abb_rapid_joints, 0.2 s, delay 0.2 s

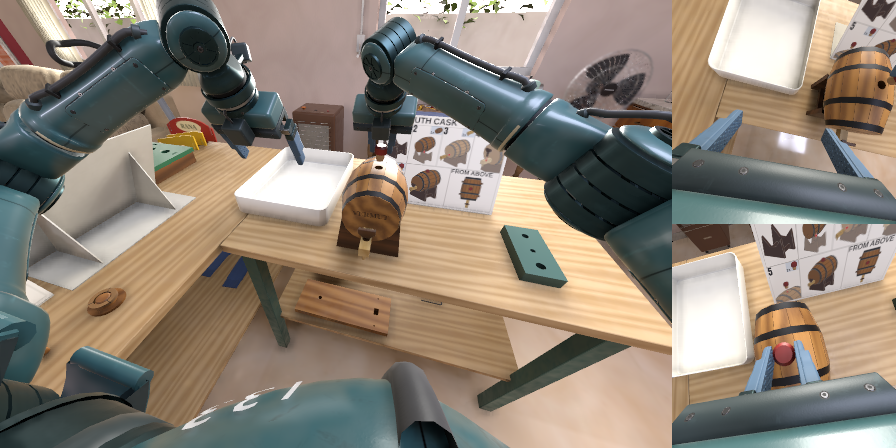R joints 99 -5 -76 54 62 -89 -125, 624 57 284, 53 0 -85, 2 -100 1, 28. L joints 95 57 -64 114 79 -100 55, 479 256 303, 50 1 -87, 3 -100 0, 110. Torso joints 348. Base. Camera 111 23 484, 73 20 -65, 27 -96 0
T_ROB_R: MoveAbsJ [99.3,-5.1,-75.9,53.9,62.3,-89.0,-124.8], vmax, fine, tool0;
T_ROB_R: g_MoveTo 28.4;
T_ROB_L: MoveAbsJ [94.7,57.0,-63.5,114.3,79.4,-100.5,54.6], vmax, fine, tool0;
T_ROB_L: g_MoveTo 110.0;
Set_torso [347.6];
Set_base [0.0,0.0,0.0];

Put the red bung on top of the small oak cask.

T_ROB_R: MoveAbsJ [99.0,-4.9,-76.0,54.3,62.1,-88.8,-124.6], vmax, fine, tool0;
T_ROB_R: g_MoveTo 0.0;
Set_base [0.1,0.0,0.0];
